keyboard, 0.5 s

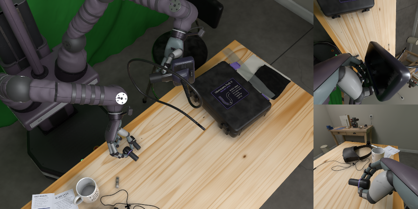R -114 1319 568, 52 78 -35, -66 9 -75, 27, tips 17 26 139, 24 67 140, 5 69 140, -9 36 57, -23 35 52. L 36 1014 740, -48 4 -88, -14 -99 3, 28, tips 16 -19 139, 22 -64 142, 4 -61 141, -12 -55 136, -27 -57 121. Camera 1428, 0 86 52, 100 -1 0

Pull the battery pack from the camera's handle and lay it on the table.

R> a2 f63 w3 k3 e1 j1 x15 L> x15 thumb -1 0 0 index 0 -1 1
